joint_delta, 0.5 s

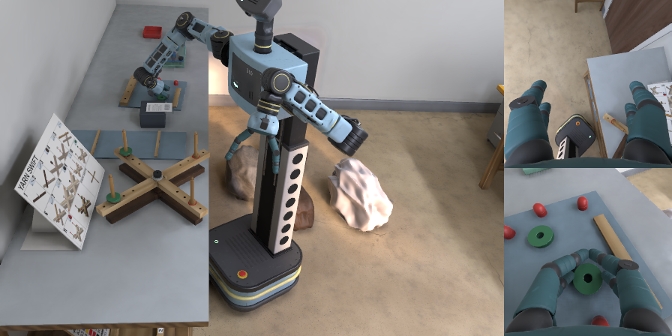R joints 78 92 -123 91 -115 85 66, 166 -631 37, -59 -40 -71, -56 83 0, 0, tips 19 -5 131, 19 7 131, -19 29 131, -19 -30 131. L joints 134 91 -93 114 -97 109 -23, 402 470 436, 42 24 -88, 73 -67 16, 112, tips 19 66 131, 19 -66 131, -19 -66 131, -19 66 131. Torso joints 756. Base. Camera 1009 1275 1196, -48 -63 -61, -83 55 7

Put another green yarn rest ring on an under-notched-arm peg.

R511530524527486533486500t500503499i500496498m500495499r500506499
